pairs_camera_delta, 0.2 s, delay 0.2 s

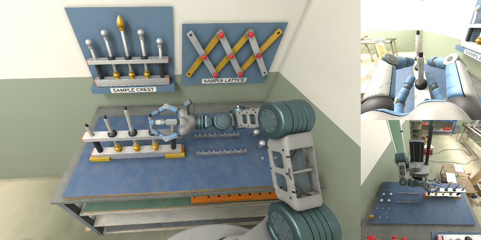R -100 11 653, -100 2 8, 8 4 100, 48, tips 0 -34 157, 34 0 157, 0 33 157, -33 0 157. Base. Head -4 43. Camera 683, 0 -73 -68

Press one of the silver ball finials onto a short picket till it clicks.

position x=+61 y=-4 z=-8 rotation rx=-5.6 ry=+6.6 rz=-0.7 grip=-1 thumb thumb_x=+0 thumb_y=+0 thumb_z=+0 index index_x=-1 index_y=+0 index_z=+0 middle middle_x=+0 middle_y=-1 middle_z=+1 ring ring_x=+0 ring_y=+0 ring_z=+0 | base forward=+0 left=+0 turn_left=+0.0
